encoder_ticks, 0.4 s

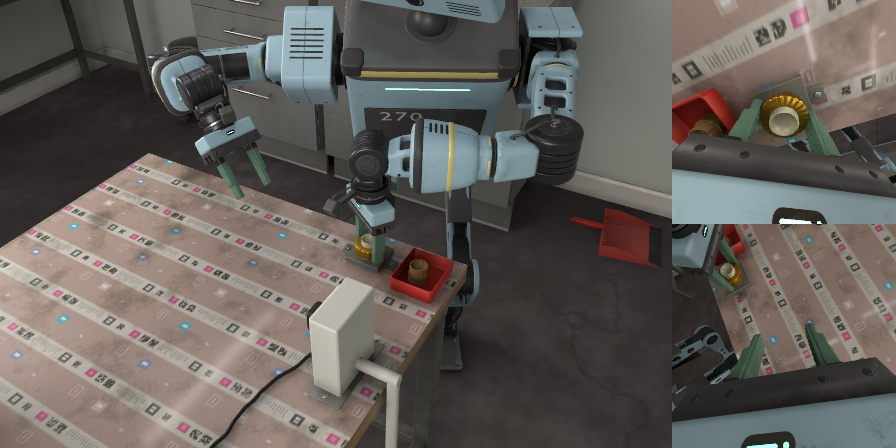R joints -12 76 62 137 -78 68 -14, 395 -332 885, 40 47 -79, 77 -64 0, 56. L joints 123 -3 -91 89 -93 89 -149, 437 -102 780, 0 0 -100, -87 -49 0, 57. Torso joints 274. Base. Camera 1388 -45 1575, -78 -10 -61, -10 99 -3
1908,2917,2749,3609,1163,2826,1889,56,3442,2018,1013,3060,995,3061,352,57,274,0,0,2048

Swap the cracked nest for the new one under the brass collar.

1908,2917,2748,3609,1163,2826,1889,56,3442,2018,1013,3060,995,3061,351,73,274,0,0,2048
